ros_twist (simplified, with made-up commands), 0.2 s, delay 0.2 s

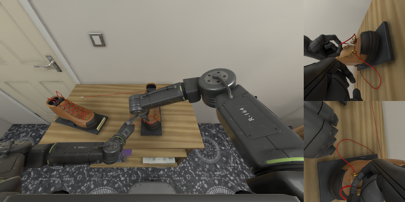R 459 25 153, -16 -51 -85, 80 43 -41, 0, tips 15 34 90, 16 42 91, 6 38 54, -8 35 48, -18 34 44. L 418 143 116, 56 32 -77, -67 71 -19, 6, tips 14 -26 90, 15 -53 92, 5 -37 62, -9 -33 56, -18 -33 50. Base. Head 0 50. Camera 131 2 715, 64 0 -77, 0 -100 0

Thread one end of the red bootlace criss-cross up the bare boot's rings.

right_twist: {linear: {x: 0.003, y: 0.000, z: 0.024}, angular: {x: 0.21, y: 0.00, z: -0.43}}
right_gripper: {position: 0.000}
right_thumb: {thumb_x: 0.000, thumb_y: 0.000, thumb_z: 0.000}
right_index: {index_x: 0.000, index_y: 0.000, index_z: 0.000}
right_middle: {middle_x: 0.000, middle_y: 0.000, middle_z: 0.000}
right_ring: {ring_x: 0.000, ring_y: 0.000, ring_z: 0.000}
right_little: {little_x: 0.000, little_y: 0.000, little_z: 0.000}
left_twist: {linear: {x: -0.004, y: -0.089, z: 0.053}, angular: {x: 0.38, y: -0.43, z: -0.40}}
left_gripper: {position: 0.006}
left_thumb: {thumb_x: 0.000, thumb_y: 0.000, thumb_z: 0.000}
left_index: {index_x: 0.000, index_y: 0.000, index_z: 0.000}
left_middle: {middle_x: 0.000, middle_y: 0.000, middle_z: 0.000}
left_ring: {ring_x: 0.000, ring_y: 0.000, ring_z: 0.000}
left_little: {little_x: 0.000, little_y: 0.000, little_z: 0.000}
cmd_vel: {linear: {x: 0.000, y: 0.000}, angular: {z: 0.00}}
head: {pan: 0.00, tilt: 0.00}
